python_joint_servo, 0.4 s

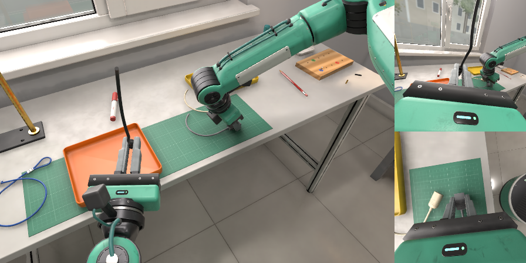R joints -35 103 8 105 84 -88 -18, 378 -625 17, -38 -32 -87, -64 77 -1, 23. L joints 67 0 -79 82 -33 1 -84, 573 -334 216, 18 -98 11, -98 -19 -5, 9. Torso joints 557. Camera 403 -27 588, 10 -69 -72, -99 -14 -1
right.servo_j([-0.604, 1.799, 0.135, 1.825, 1.458, -1.543, -0.318])
right.gripper.move(0.023)
left.servo_j([1.162, -0.005, -1.377, 1.427, -0.584, 0.020, -1.469])
left.gripper.move(0.009)
torso.move(0.557)

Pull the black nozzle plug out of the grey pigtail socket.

right.servo_j([-0.605, 1.799, 0.135, 1.824, 1.459, -1.542, -0.320])
right.gripper.move(0.048)
left.gripper.move(0.000)
